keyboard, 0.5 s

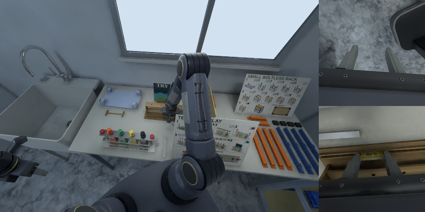R 78 762 488, 2 98 17, -99 0 11, 47. L -522 587 96, 0 100 0, 100 0 -9, 55. Base. Head -25 52. Camera 799, 0 79 61, 100 0 0

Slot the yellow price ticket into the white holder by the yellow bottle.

R> a2 r68 s15 x6
